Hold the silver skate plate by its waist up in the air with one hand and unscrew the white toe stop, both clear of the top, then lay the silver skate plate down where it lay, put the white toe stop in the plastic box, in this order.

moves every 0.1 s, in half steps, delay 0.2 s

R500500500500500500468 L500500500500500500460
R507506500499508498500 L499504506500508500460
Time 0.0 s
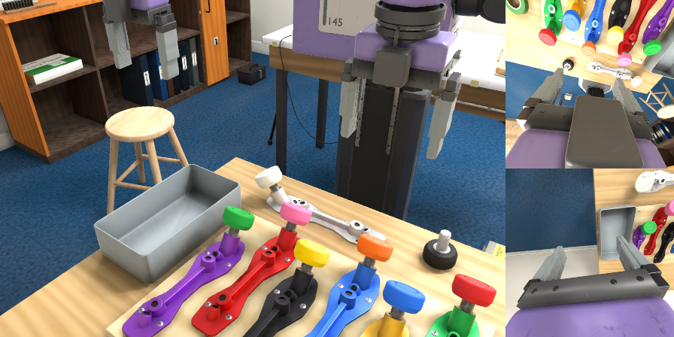C533 R453564425500600500584500446094e487483497 L538568369500600500416500554094e590485429

R517514500497522492500 L495512514500520500462
R533526501495538486500 L492520523500536500500
R544536500494552482500 L487526530500548500500
R554544500493564478500 L486534538500560500500
R560550498493572473500 L482538543500566500500
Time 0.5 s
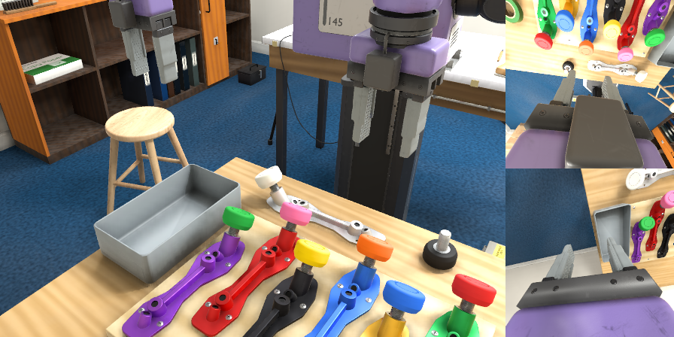C533 R457567425506600497574494433062e488483497 L537571372500600500426500567052e591484428

R563552498494576472500 L482540546500570500500
R563552498496576468500 L482540546500572500500
R563552498499574466500 L482540546500572500500
R563552498503574463500 L482540546500572500500
R563552498506572461500 L480540544500572500500
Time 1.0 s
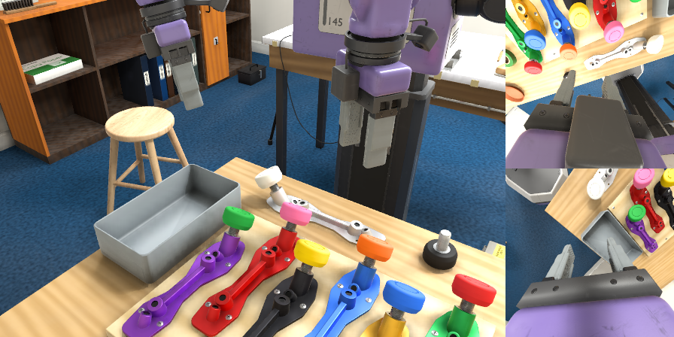C533 R472579424522596485520480404062e490482497 L532580382500600500472500596052e592485426

R563550498508570460500 L480540544501572502500
R563550498512568459500 L482542546501572502500
R563552498514566458500 L482544546500572500500
R560554493511556464500 L484558542500564500500
R553558488507540472500 L485580533500552500500
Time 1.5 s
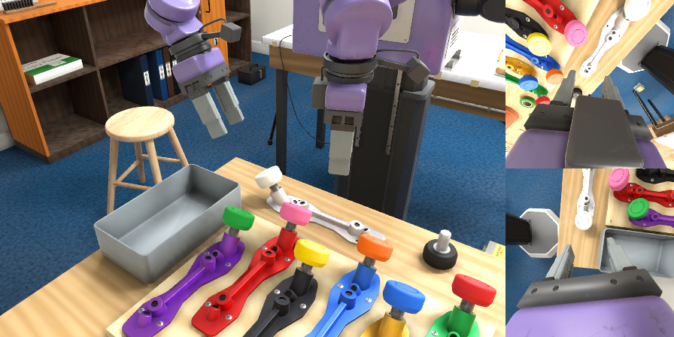C533 R487591423540588472458491410062e486484496 L528590393500600500531500595052e592488422

R541552485504524485500 L491594522500534500500
R530544483 L496594511500518500500
R518528487 L500578503
R511516494 L501558502
L502536499
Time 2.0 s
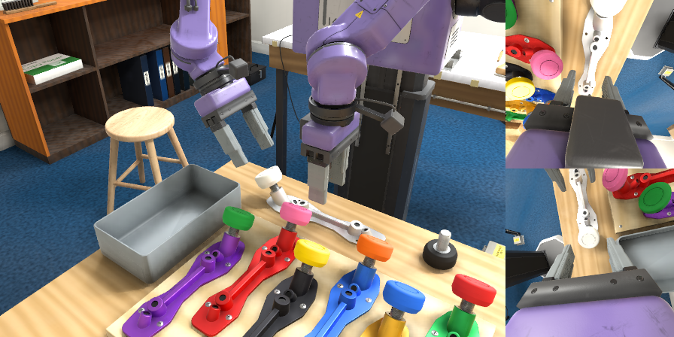C533 R497603420546582466436504423062e480491490 L525609399501600500560499580052e585496416

L500518500
R500500500 L500508500
hold
hold
hold
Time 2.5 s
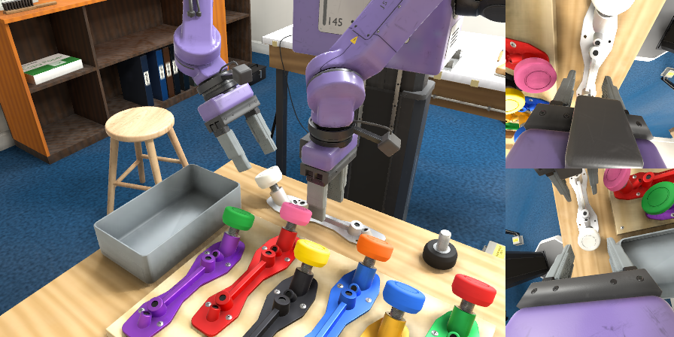C533 R498605420546582466436503423062e479492489 L525616399500600500560500580052e582501415

L500500500
L500504500
L501510502
L501512502
L501512502e501510492
L500512500e501510492
L500514500e498508494
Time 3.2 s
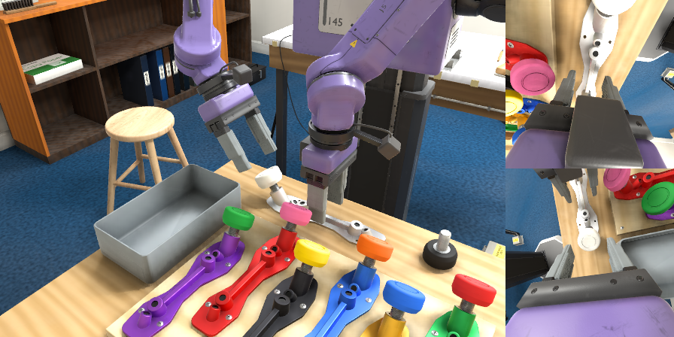C533 R498605420545582466436503423062e479492489 L526618399500600500560500580052e581502415

L500512500
L500512500
L500512500
L501514502
L501512502
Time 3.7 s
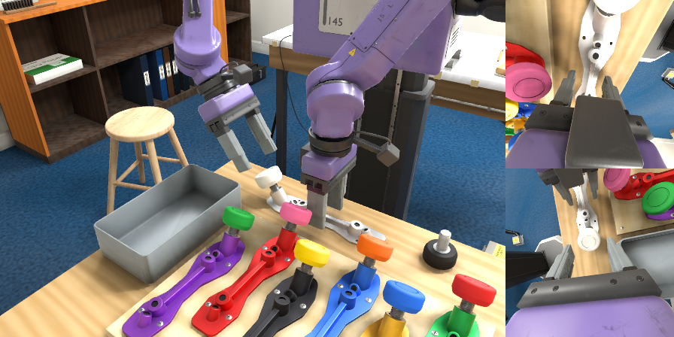C533 R498605420545582466436503423062e479492489 L526621399500600500560500580052e580504413

L500512500
L500510500
L500508500
L500506500
L500500500
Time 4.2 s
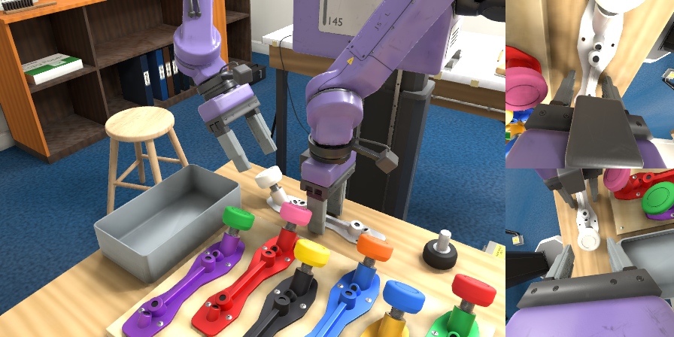C533 R498605420545582466436503423062e479492489 L526624399500600500560500580052e579505413

hold
hold
hold
hold
hold
